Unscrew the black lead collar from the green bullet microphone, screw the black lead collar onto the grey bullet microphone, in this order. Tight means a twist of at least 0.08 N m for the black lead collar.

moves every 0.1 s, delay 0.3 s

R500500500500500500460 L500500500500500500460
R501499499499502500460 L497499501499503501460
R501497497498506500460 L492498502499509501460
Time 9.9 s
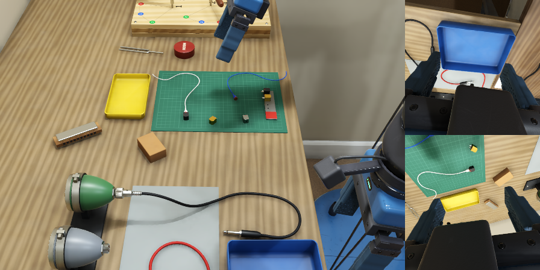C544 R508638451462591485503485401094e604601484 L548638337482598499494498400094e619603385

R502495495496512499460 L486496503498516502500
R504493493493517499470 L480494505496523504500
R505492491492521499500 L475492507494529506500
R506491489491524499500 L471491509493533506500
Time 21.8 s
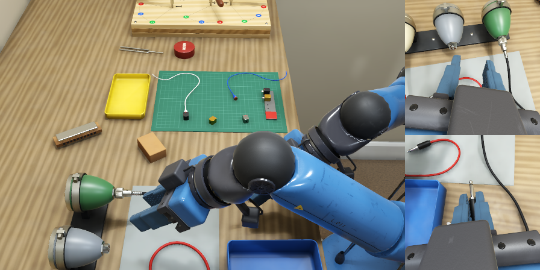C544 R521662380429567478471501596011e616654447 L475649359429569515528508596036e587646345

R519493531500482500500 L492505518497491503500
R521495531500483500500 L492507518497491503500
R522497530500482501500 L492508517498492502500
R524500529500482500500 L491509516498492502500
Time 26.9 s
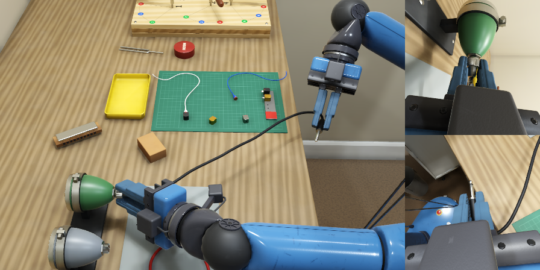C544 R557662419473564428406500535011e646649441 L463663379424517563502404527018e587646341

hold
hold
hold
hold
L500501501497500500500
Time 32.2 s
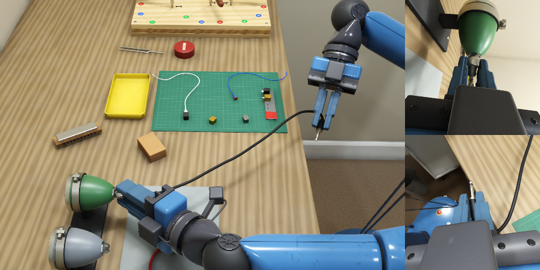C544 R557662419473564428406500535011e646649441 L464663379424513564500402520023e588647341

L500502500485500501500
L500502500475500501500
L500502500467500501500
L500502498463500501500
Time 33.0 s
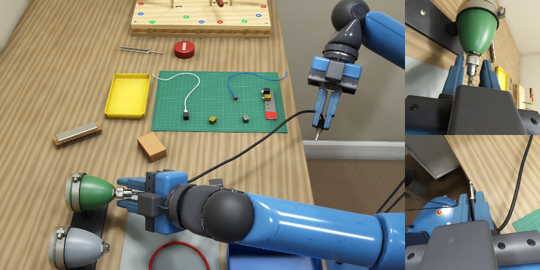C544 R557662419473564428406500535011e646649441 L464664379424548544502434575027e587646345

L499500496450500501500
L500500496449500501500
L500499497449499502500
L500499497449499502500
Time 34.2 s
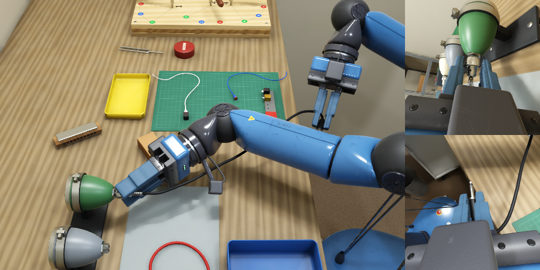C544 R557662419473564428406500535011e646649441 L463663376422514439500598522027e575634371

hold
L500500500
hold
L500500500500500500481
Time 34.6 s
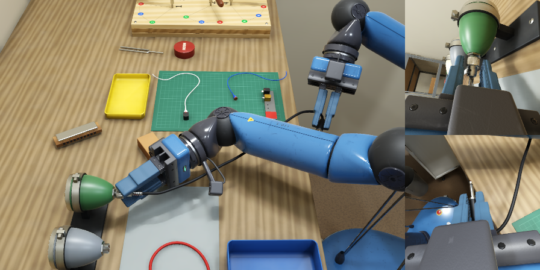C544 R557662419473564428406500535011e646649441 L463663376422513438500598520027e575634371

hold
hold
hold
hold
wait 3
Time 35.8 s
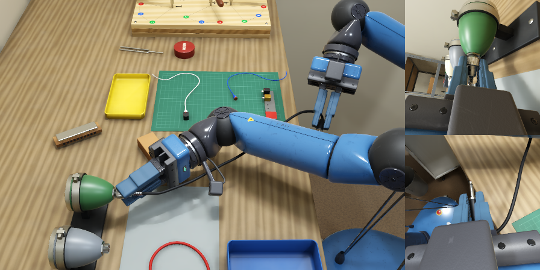C544 R557662419473564428406500535011e646649441 L463663376422517439501596527018e576635370

L500503502549499499500
L500503502549499499500
L500503503549499499500
L500502503549499498500
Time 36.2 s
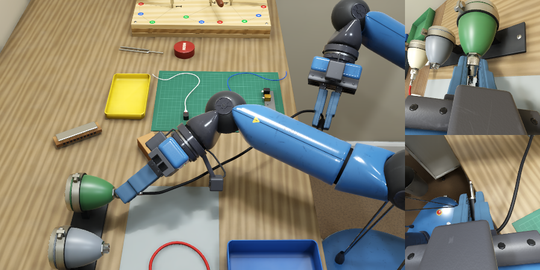C544 R557662419473564428406500535011e646649441 L463664376423551462502561579018e580641361

L500501504549499498500
L500501504548499498500
L500500504547499498500
L500500504545499498500
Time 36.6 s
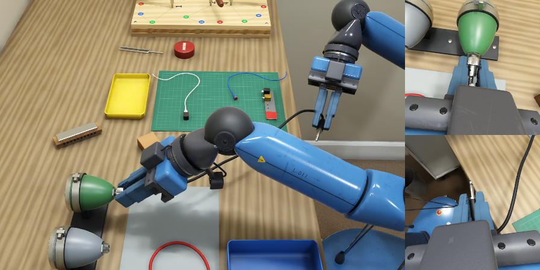C544 R557662419473564428406499535011e646649441 L463664378424564509503489599018e584644351

L501499504541500498500
L501499504537500498500
L500498503534499498500
L500498503531500498500
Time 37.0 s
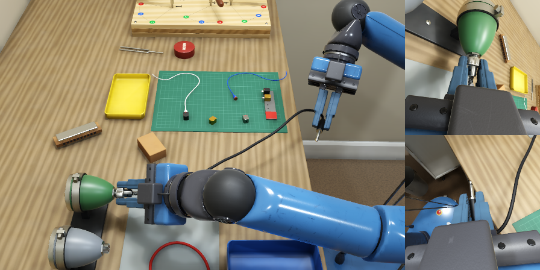C544 R557662418473564428406499535011e646649441 L464664379424543549502426568018e588646343

L500499503522500498510
L500499503509500499509
hold
hold
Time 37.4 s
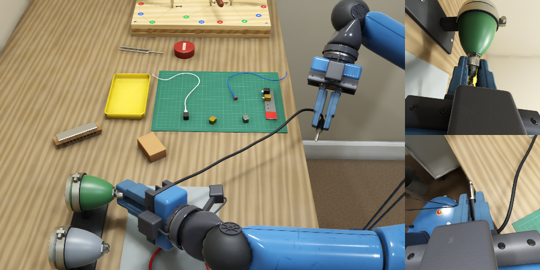C544 R557662419473564428406500535011e646649441 L464663379424515564501403524018e588647341

hold
hold
L500502500494500500500
L500502499482500500500
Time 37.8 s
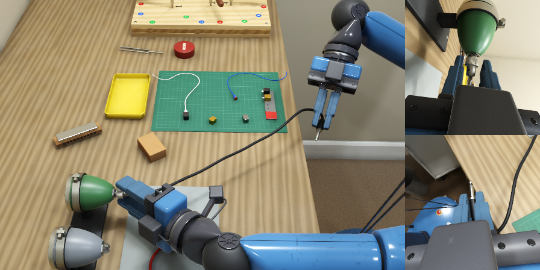C544 R557662419473564428406500535011e646649441 L463663380424512564501402520027e587646342

L501502500472500500500
L501502500467500501500
L500502499464500501500
L499502498460500501500
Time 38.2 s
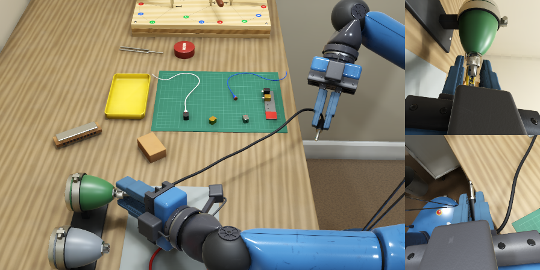C544 R557662419473564428406500535011e646649441 L463664380425524561501407537027e588647342

L499502496456500501500
L500501496453500501500
L500501496451499501500
L500500496449499502500
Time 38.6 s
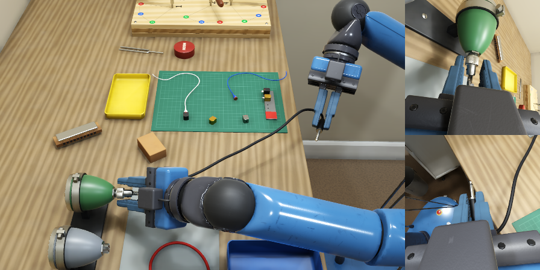C544 R557662419473564428406500535011e646649441 L464665379424553539502443582027e586646347

L500500496449500501500
L500499496450500501500
L500499497450500501500
L501499497449500501500
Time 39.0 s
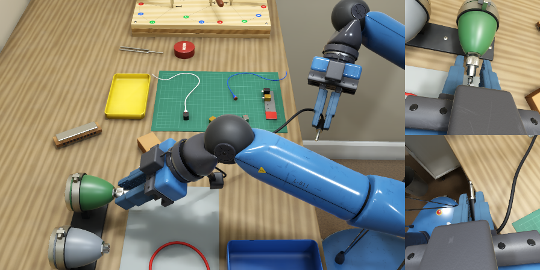C544 R557662419473564428406500535011e646649441 L463665377423563492502514599027e582642357

L501498498449500502500
L500497499455500501500
L500497500465500501481
L501498500478500501500
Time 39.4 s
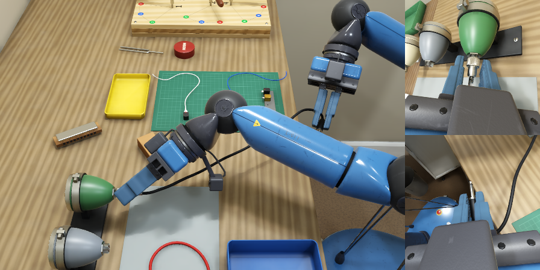C544 R557662419473564428406500535011e646649441 L463664376423539450501579561027e578638367

L501499501491500500500
hold
L500500499
hold
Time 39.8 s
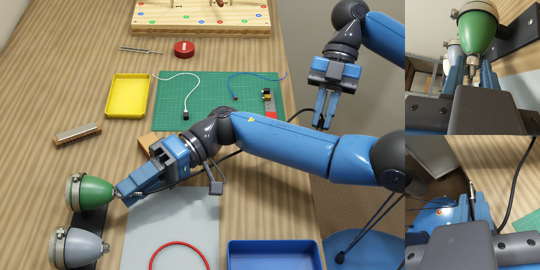C544 R557662419473564428406500535011e646649441 L463663376422513438500598520026e574634371

hold
L500500499507500500500
L500501499519500500500
L500502499532500499500
L500503500543500499500
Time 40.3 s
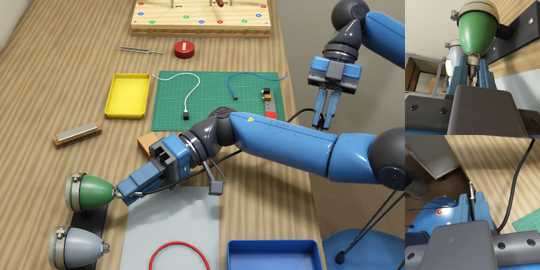C544 R557662419473564428406500535011e646649441 L464663376422514439501598521018e575634371

L500504501548499499500
L500504501549499499500
L500504502550499499500
L500503503550499498500
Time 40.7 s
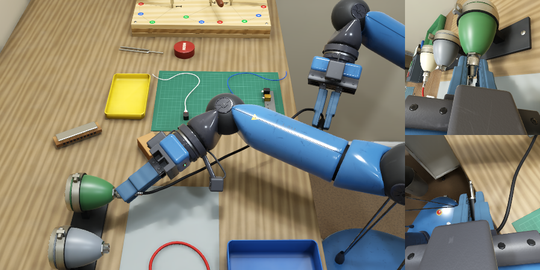C544 R557662419473564428406500535011e646649441 L464664376423545455502572569018e580640364

L500503503549499498500
L500502504550499498500
L500501504549499498500
L500501504547499498500
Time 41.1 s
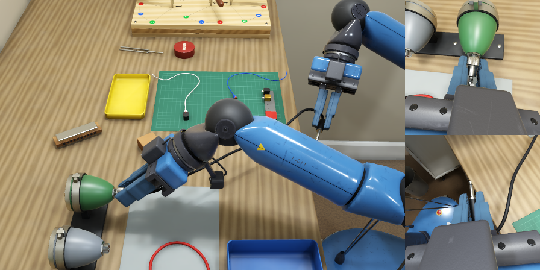C544 R557662419473564428406499535011e646649441 L464664377423564499502504600018e583644353

L500500504544500498500
L500500504540500498500
L500499504537499498500
L500499503534499498500
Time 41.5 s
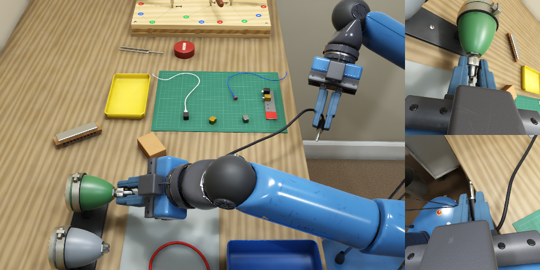C544 R557662418473564428406499535011e646649441 L464664378424549543502436577018e587646344

L500499503530500498510
L500499503519500498509
L500500503507500498500
hold
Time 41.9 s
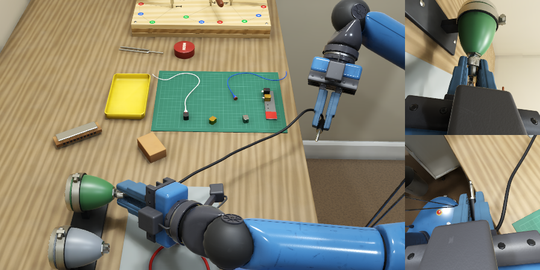C544 R557662419473564429406500535011e646649441 L464663379424519562502405531018e588647341

hold
L500500500492500500500
L500501500480500501500
L501502500471501501500
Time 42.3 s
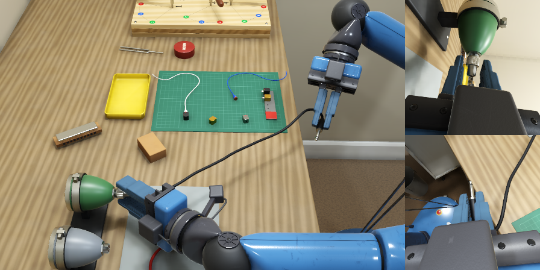C544 R557662419473564428406500535011e646649442 L464663380424513564500402520027e587646342

L501502499466500501500
L500502498463500501500
L500502498459500501500
L499501497455499501500
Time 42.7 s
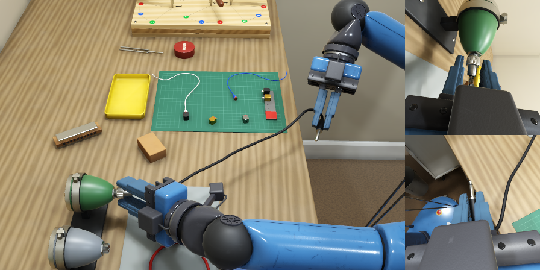C544 R557662419473564428406500535011e646649441 L464664380425533557502414551027e588647343

L499501496453499501500
L500501496451500501500
L500500496449500502500
L500500496449499502500
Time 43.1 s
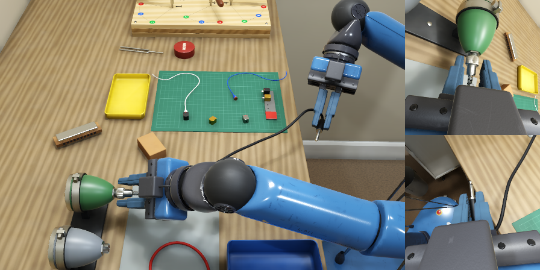C544 R557662419473564428406500535011e646649441 L464665379424559526502462592027e585645350

L500499497449499501500
L500498497449500501500
L500498498450500501500
L501498498450500501500
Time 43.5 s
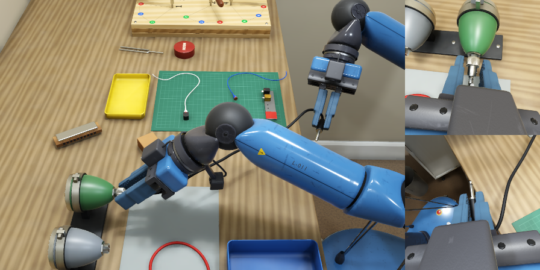C544 R557662419473564428406500535011e646649441 L463665377423560478501537593027e581641360

L501498499457500501500
L501498500467500501500
L500498500481500501500
L500499500
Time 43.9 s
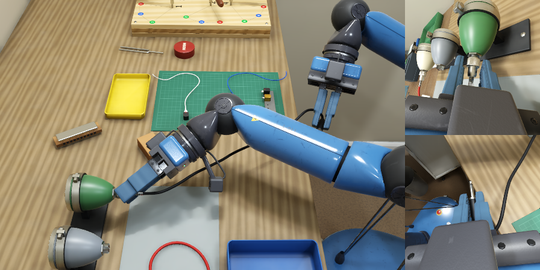C544 R557662419473564428406500535011e646649441 L464664376422528443501590543027e577636369

L501499500499500500500
hold
hold
hold
